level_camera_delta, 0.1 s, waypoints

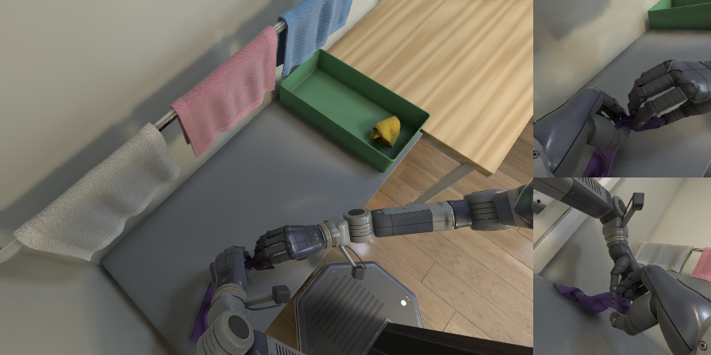R -16 702 87, -82 50 -27, -48 -87 -13, 34, tips 15 23 124, 21 72 125, 4 73 125, -12 73 122, -28 75 109. L -62 701 79, 21 97 12, 38 3 -92, 4, tips 16 -41 123, 21 -60 125, 4 -60 125, -13 -55 122, -27 -57 109. Camera 775, -2 92 40, 100 3 0

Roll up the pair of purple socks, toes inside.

R499500499500500500493t500507498i500496499m500497499r500494500l500494500 L500500500499500501496t501492497i500505499m500502499r500500500l500499500
